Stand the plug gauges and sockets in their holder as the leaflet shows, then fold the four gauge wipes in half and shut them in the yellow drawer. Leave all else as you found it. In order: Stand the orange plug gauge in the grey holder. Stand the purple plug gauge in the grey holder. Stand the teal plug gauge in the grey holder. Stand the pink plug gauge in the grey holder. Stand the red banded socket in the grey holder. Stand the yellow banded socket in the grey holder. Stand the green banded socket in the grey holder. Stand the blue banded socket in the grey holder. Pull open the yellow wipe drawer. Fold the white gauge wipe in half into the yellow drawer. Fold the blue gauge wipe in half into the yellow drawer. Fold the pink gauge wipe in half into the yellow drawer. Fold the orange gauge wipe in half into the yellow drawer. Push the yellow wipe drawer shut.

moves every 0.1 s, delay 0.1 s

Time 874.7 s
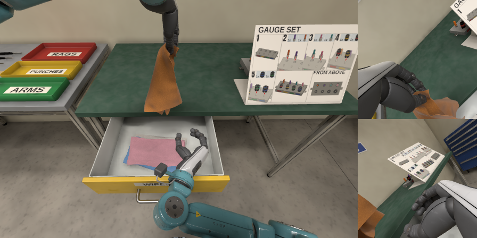C549 R506600321471516594596500529030t515524624i521569625m504569625e561610250 L494544349500600500501500400000t517455623i525442626m505448623e427511297 E500549

R498500500501501500500e493502493 L501501503500481500500
R497500500501501500500e493502493 L502501503500480500500i498521491
R497499500501501501500 L502501502500480500500
R498500499 L502502502500482500500
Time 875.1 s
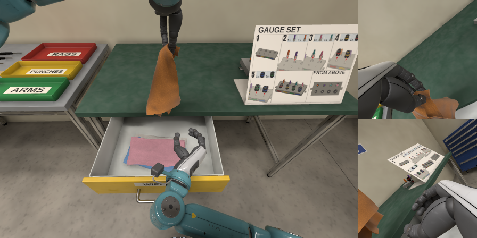C549 R505600321473515595596500528030t515524624i521569625m504569625e559611248 L495545350500600500529500404000t517455623i530446625m505448623e435510297 E500549

R499500500500501500500 L501501502500489500500i490515494m500505498
R499500500
Li491516493
Lt504478489i494519492
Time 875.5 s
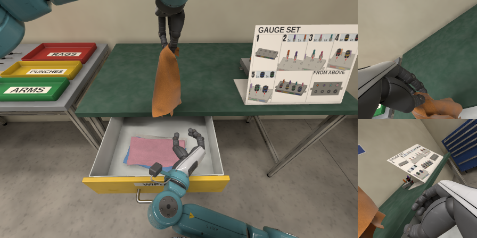C549 R504600321473515595596500527030t515524624i521569625m504569625e558611248 L495545350500600500538500408000t514454622i524443626m504447623e439510297 E500549

Lt504478489i496520491m501506497
hold
hold
hold
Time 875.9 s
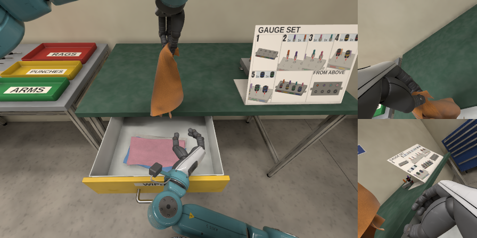C549 R504600321473515595596500527030t515524624i521569625m504569625e558611248 L495545350500600500538500408000t515455623i517442626m504447624e439510297 E500549

hold
hold
hold
hold
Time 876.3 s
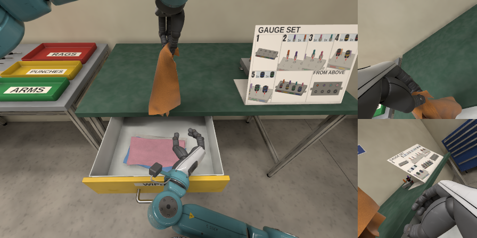C549 R504600321473515595596500527030t515524624i521569625m504569625e558611248 L495545350500600500538500408000t515455623i517442626m504447624e439510297 E500549

hold
hold
hold
hold
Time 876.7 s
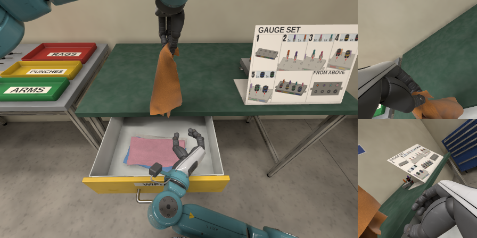C549 R504600321473515595596500527030t515524624i521569625m504569625e558611248 L495545350500600500538500408000t515455623i517442626m504447624e439510297 E500549

hold
hold
hold
hold
